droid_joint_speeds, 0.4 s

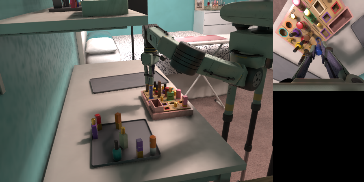R joints -7 111 76 111 -114 -95 -44, 482 -345 938, 0 0 -100, 90 44 0, 16. Torso joints 587. Base. Camera 1073 562 1344, -45 -80 -39, -86 50 -4

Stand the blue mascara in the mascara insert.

[0.00, -0.03, 0.03, 0.04, 0.04, 0.03, -0.02, 0.93, 0.000, 0.000, 0.000, 0.000]
